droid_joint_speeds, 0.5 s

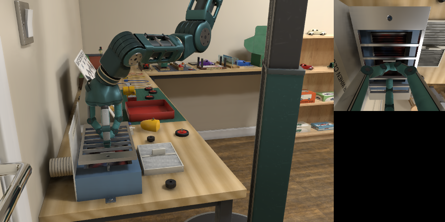R joints -64 25 69 -37 -79 -110, 348 391 102, 0 0 -100, -100 6 0, 19, tips 0 -5 151, 5 3 151, -37 21 152. Torso joints 809. Base. Camera 20 1047 401, 23 -92 -30, -97 -24 0

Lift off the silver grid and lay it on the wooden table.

[-0.31, -0.42, 0.72, -0.05, -0.43, 0.05, 0.77, 0.000, 0.000, 0.000, 0.000, 0.000, 0.000, 0.000, 0.000, 0.000, 0.000, 0.000, 0.000, 0.000]
